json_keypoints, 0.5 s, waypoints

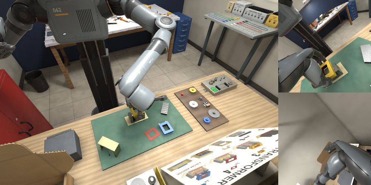R 492 -185 413, 64 75 -13, 73 -66 -19, 96, tips 17 -13 122, 29 106 123, 6 107 125, -18 107 121. L 503 227 87, -2 -1 -100, 97 22 -2, 52, tips 17 -13 123, 27 -81 125, 6 -81 124, -14 -42 56. Base. Camera 934 179 637, -70 10 -71, 18 98 -3
{"right": {"points": [414.8, -276.0, 428.0, 449.7, -147.4, 423.9, 534.4, -223.5, 401.4], "thumb": [16.8, -12.7, 121.9], "index": [29.1, 106.0, 123.5], "middle": [5.6, 107.0, 124.6], "ring": [-18.0, 106.8, 121.1]}, "left": {"points": [505.1, 228.6, 206.6, 538.1, 235.0, 86.0, 468.3, 219.1, 87.3], "thumb": [16.5, -12.6, 123.4], "index": [26.6, -80.7, 124.5], "middle": [5.6, -80.8, 124.0], "ring": [-13.5, -42.4, 56.3]}, "base": [0.0, 0.0, 0.000]}

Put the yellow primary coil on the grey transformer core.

{"right": {"points": [414.5, -276.0, 428.1, 449.4, -147.5, 423.9, 534.1, -223.5, 401.5]}, "left": {"points": [504.9, 227.8, 196.9, 530.8, 232.7, 76.4, 475.1, 220.0, 77.5], "thumb": [17.7, -32.2, 120.6], "index": [25.7, -70.1, 123.5], "middle": [5.6, -70.4, 122.0], "ring": [-13.3, -42.0, 56.6]}, "base": [-0.1, 0.0, 0.000]}
